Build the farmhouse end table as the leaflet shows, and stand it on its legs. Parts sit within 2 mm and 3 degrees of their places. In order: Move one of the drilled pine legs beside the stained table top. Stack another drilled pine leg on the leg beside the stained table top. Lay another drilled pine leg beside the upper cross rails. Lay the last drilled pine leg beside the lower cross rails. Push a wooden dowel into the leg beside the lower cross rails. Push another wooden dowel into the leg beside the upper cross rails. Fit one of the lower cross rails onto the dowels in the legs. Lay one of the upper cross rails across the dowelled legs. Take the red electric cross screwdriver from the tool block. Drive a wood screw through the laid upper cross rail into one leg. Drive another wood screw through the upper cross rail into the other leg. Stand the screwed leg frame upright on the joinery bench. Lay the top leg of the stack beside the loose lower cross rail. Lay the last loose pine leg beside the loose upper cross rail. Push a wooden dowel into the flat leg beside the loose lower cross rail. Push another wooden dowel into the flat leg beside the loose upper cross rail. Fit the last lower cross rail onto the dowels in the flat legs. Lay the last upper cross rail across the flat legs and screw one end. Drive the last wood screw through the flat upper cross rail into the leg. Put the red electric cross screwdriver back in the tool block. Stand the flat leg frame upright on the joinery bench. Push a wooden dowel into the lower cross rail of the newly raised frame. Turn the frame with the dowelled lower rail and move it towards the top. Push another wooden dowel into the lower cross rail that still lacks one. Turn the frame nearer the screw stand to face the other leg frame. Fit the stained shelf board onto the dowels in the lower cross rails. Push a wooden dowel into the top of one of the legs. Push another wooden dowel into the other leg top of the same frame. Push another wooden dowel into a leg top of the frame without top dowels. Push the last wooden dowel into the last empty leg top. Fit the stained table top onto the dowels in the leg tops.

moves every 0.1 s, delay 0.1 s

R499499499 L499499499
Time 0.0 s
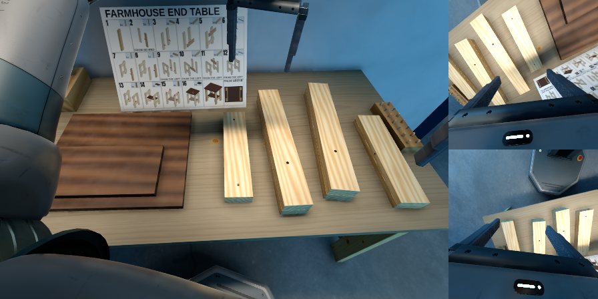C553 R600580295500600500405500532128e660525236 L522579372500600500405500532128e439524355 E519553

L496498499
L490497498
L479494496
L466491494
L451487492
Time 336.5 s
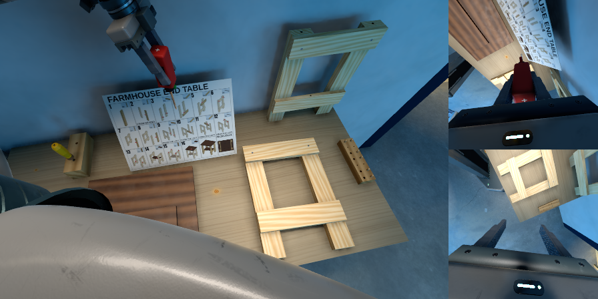C560 R629570296499600501536500593093e664531224 L457602363531595498513498599042e363544322 E519560

L416472490500493501500
L414486493500493501500
L414506497500493500500
L417523501500493500500
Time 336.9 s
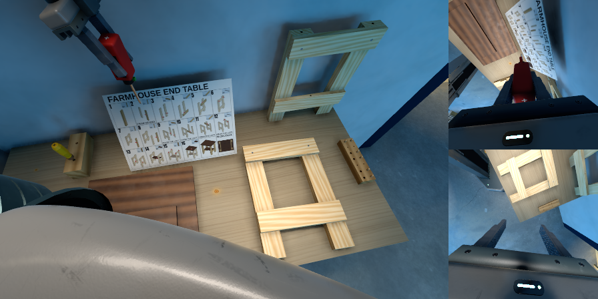C560 R629570296499600501536500593093e664531224 L432596361531595500506498600042e350546303 E519560

L421538505500494500500
L425548508500494501500
L428553509500494501500
L430555509501494501500
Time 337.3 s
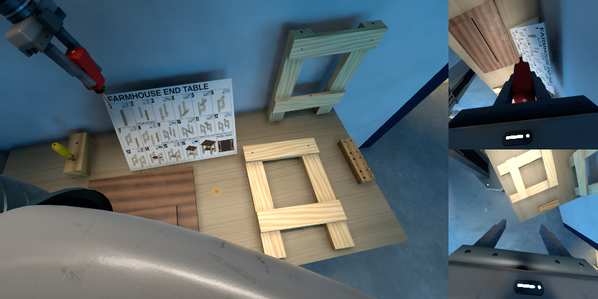C560 R629570296499600501536500593093e665531224 L408609364532595502500498600042e344549289 E519560

L430556509501494501500
L430555509501494501500
L430555509501494501500
L430556509501494501500
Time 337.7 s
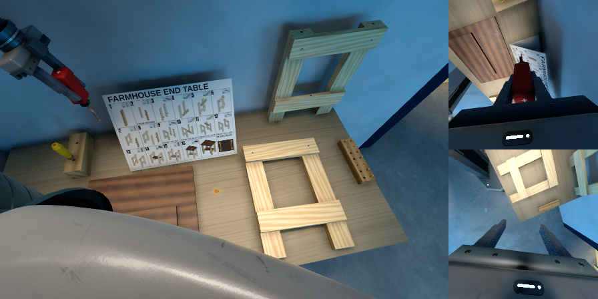C560 R629570296499600501537500593093e665531224 L387627367531595504493498600042e342550283 E519560

L430556510501494501500
L431556510501494501500
L431555510501494502500
L431554509501494502500
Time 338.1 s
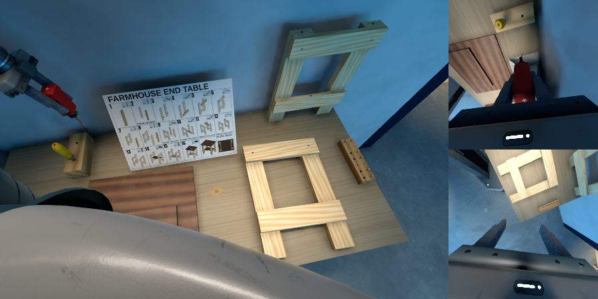C560 R629570296499600501537500593093e665531224 L365645370531595506487498599042e343551286 E519560

L436550509501495502500
L442545508501495501500
L455535507e513511533
L468524505501497501500e512508527
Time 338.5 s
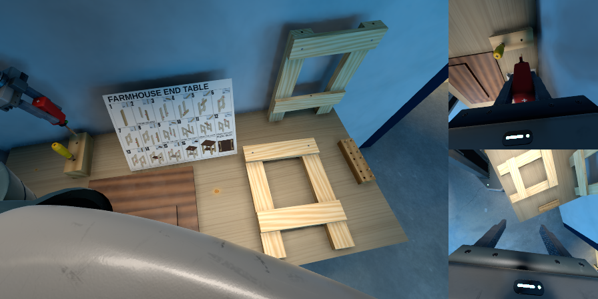C560 R629570296499600501537500593093e665531224 L347661372531595508482497598042e347554295 E519560

L482513503
hold
L497500500
hold
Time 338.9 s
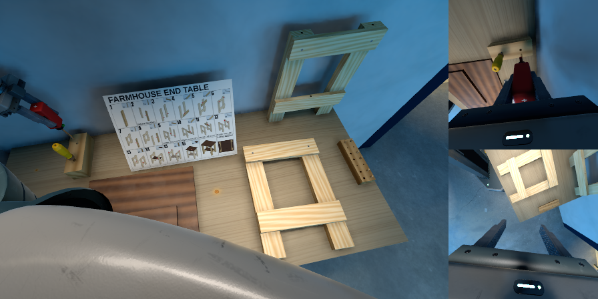C560 R629570296499600501537500593093e665532224 L342665373530595509481497598042e349556299 E519560

hold
hold
hold
hold
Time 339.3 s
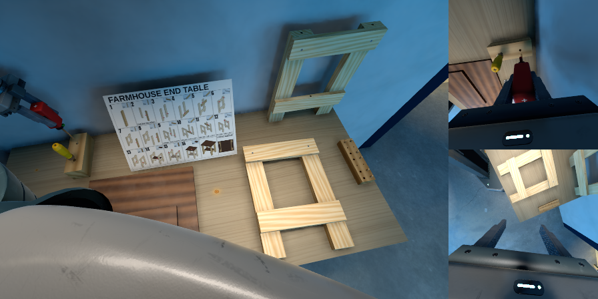C560 R629570296499600501537500593093e665532224 L342665374530595509481497598042e349556299 E519560

L501497498
L503497497
hold
hold
hold
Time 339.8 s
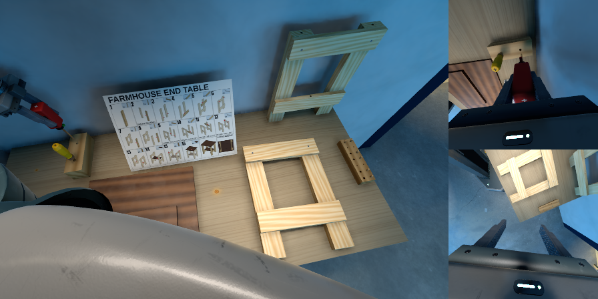C560 R629570296499600501537500593093e665532224 L342665373530595509481496598042e349556299 E519560

hold
L500502498
L498508497
L497514497
L496518497
L497518497
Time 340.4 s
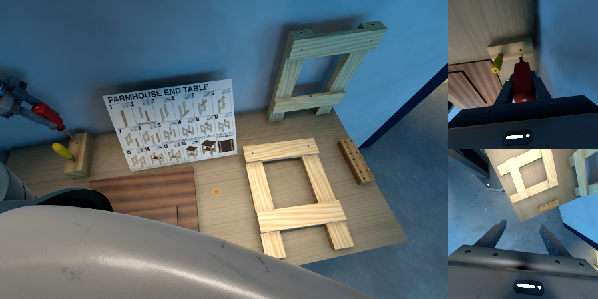C560 R629570296499600501537500593093e665532224 L342668373530595509481497598042e350558301 E519560

L498517497
L500518498
L500521498
L500526499
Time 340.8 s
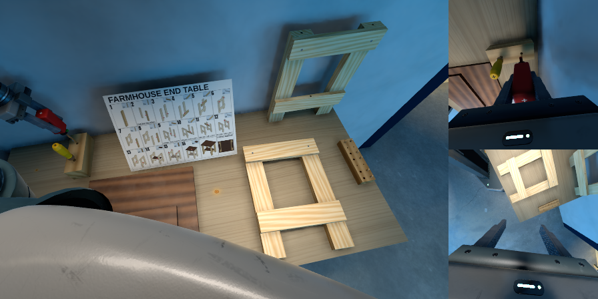C560 R629570296499600501537500593093e665532224 L341675372530595509481497598042e352561305 E519560

L500529500e512526513
L500527499
L501524498
L501518498
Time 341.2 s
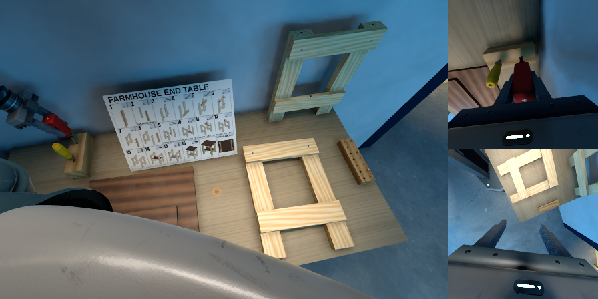C560 R629570296499600501537500593093e665532224 L341684373530595509481497598042e355568308 E519560

L501512498
L501507498e504511502
hold
hold
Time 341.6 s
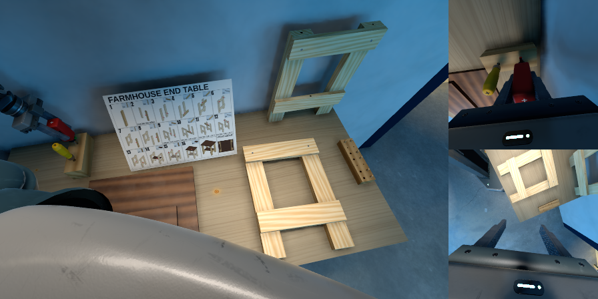C560 R629570296499600501537500593093e664532224 L341687373530595509480497598042e356571309 E519560

hold
hold
hold
E498500
E482497
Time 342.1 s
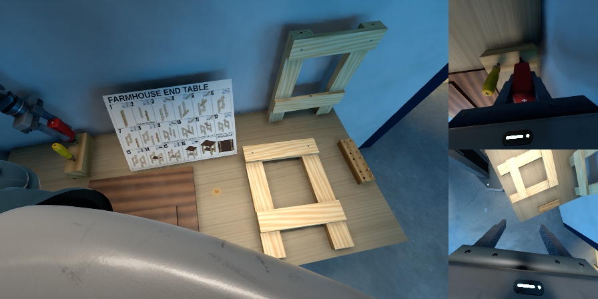C560 R629570296499600501536500593093e664532224 L340688373530595509480497598042e356572309 E519560

E453491
E422484
E404481
L501501498 E407481
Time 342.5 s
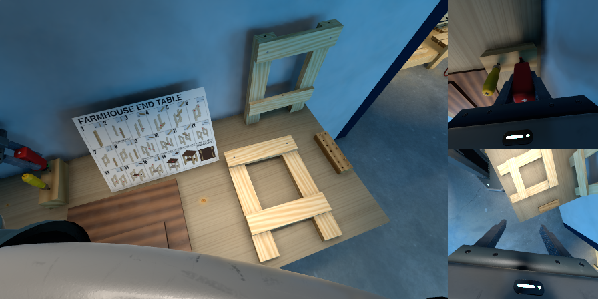C557 R608571326499600500512500599093e661533265 L310689328526595516456497590042e341573270 E504557

E432487
hold
hold
hold
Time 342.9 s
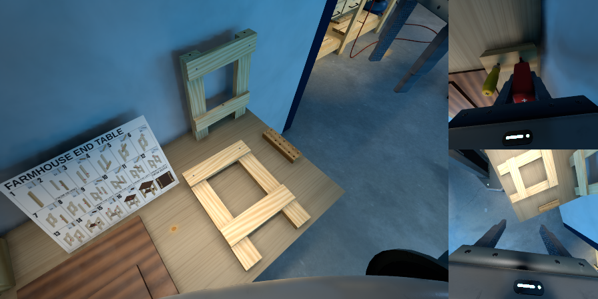C555 R583572347499600500489500599093e649534300 L293689281522595522437497578042e336574231 E491554

hold
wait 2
L502502498500500501527
hold
hold
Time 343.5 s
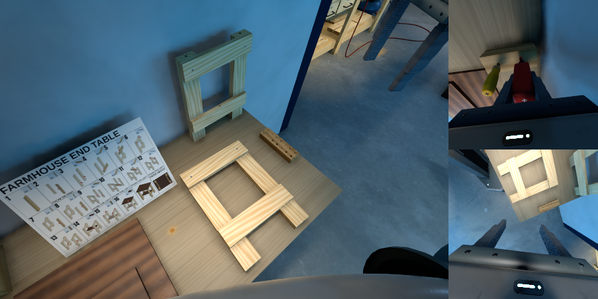C555 R583572348499600500488500599093e648534301 L293690279522595522437497577063e336574230 E491554

hold
hold
hold
hold
L501494499
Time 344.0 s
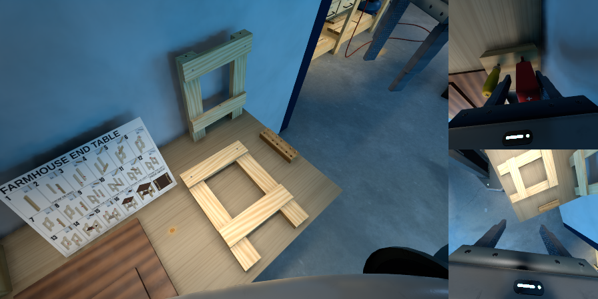C555 R583572348499600500488500599093e648534301 L293690279521595522437496577069e336573230 E491554

L501488499
L501481499
L501476499
L502469499
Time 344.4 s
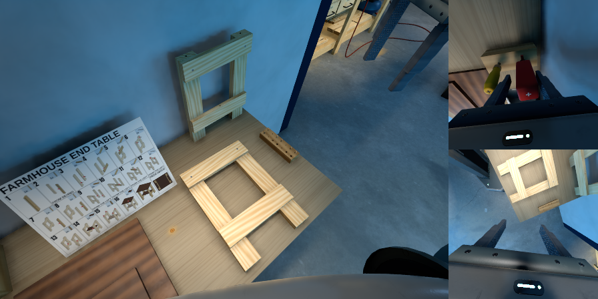C555 R583572348499600500488500599093e648534301 L293686279521595522437496577069e336570228 E491554

L502462498
L503452498
L503443498
L509444499499497500500
